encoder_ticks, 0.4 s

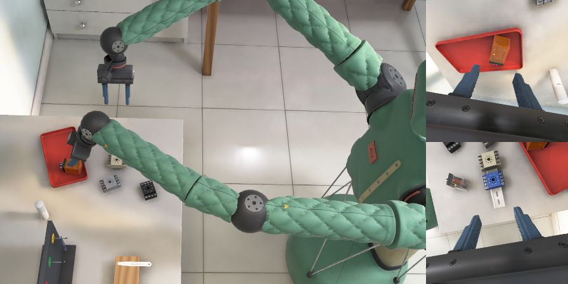R joints -57 137 45 76 142 -66 -68, 931 -379 145, 7 41 -91, 99 -17 0, 58. L joints 94 -8 -90 36 80 -70 -151, 1085 -219 105, 42 -12 -90, 29 96 0, 58. Torso joints 487. Camera 920 674 1623, -16 -49 -86, -98 19 7
1402,3603,2557,2910,3660,1301,1270,58,3119,1957,1028,2455,2957,1257,327,58,487

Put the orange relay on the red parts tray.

1403,3605,2558,2907,3661,1297,1270,58,3153,1963,1034,2464,2977,1227,326,58,482
